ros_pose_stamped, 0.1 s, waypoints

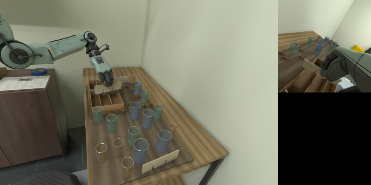R 483 -262 957, 11 -12 -99, -61 -79 3, 0, tips 20 47 148, 30 65 150, 8 66 149, -13 52 67. Base. Camera -159 -619 1331, 84 21 -50, 30 -95 10
pose: {position: {x: 0.4831, y: -0.2617, z: 0.9572}, orientation: {x: 0.943, y: -0.322, z: 0.070, w: 0.038}}
gripper: {position: 0.0000}
thumb: {thumb_x: 0.0196, thumb_y: 0.0474, thumb_z: 0.1479}
index: {index_x: 0.0301, index_y: 0.0654, index_z: 0.1496}
middle: {middle_x: 0.0078, middle_y: 0.0658, middle_z: 0.1491}
ring: {ring_x: -0.0134, ring_y: 0.0516, ring_z: 0.0673}
base: {forward: 0.0000, left: 0.0000, turn_left: 0.000}

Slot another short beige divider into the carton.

pose: {position: {x: 0.4580, y: -0.2625, z: 0.9505}, orientation: {x: 0.910, y: -0.406, z: 0.055, w: 0.060}}
thumb: {thumb_x: 0.0215, thumb_y: 0.0603, thumb_z: 0.1429}
index: {index_x: 0.0289, index_y: 0.0591, index_z: 0.1472}
middle: {middle_x: 0.0074, middle_y: 0.0597, middle_z: 0.1461}
ring: {ring_x: -0.0134, ring_y: 0.0516, ring_z: 0.0672}
base: {forward: -0.0005, left: 0.0000, turn_left: 0.000}
